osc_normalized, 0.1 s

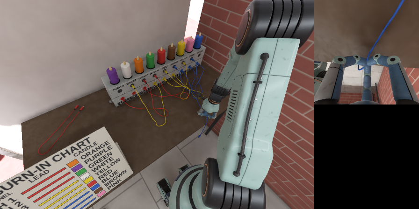R 266 -284 28, 1 -1 -100, -31 -95 0, 0, tips 0 -6 131, 6 3 131, -4 5 131. Base. Head -28 54. Camera 37 176 710, 52 -28 -81, -47 -88 0

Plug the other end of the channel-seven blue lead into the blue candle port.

[-0.001, 0.001, 0.002, 0.000, 0.000, 0.000, 0.83, 0.000, 0.000, 0.000, 0.000, 0.000, 0.000, 0.000, 0.000, 0.000, 0.000, 0.000, 0.000, 0.000, 0.000]
